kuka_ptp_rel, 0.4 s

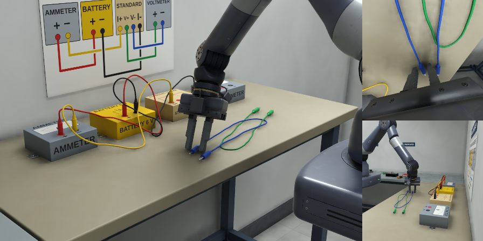R joints 11 59 81 27 55 -136, 515 -4 15, -11 41 -91, -96 -27 0, 26. Torso joints 528. Camera -202 862 472, 63 -71 -33, -75 -66 1

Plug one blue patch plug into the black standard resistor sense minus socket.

PTP_REL {A1 0.02, A2 0.07, A3 -0.22, A4 0.01, A5 0.30, A6 0.09}
GRIP(1.3)
